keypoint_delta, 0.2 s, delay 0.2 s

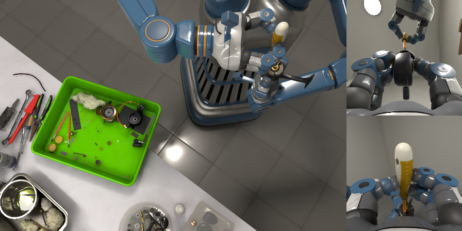R 189 438 286, 99 -11 -9, -7 17 -98, 12, tips 0 -18 107, 15 17 109, -15 16 109. L 229 580 295, -18 -98 -8, -45 16 -88, 22, tips 0 23 115, 15 -22 117, -15 -23 117. Camera 901, 0 95 31, 100 0 0

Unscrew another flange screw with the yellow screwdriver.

R500501492499501504503496528t500507495i500493496m500495497 L497501497500498521504501479t500484491i491513493m507514493
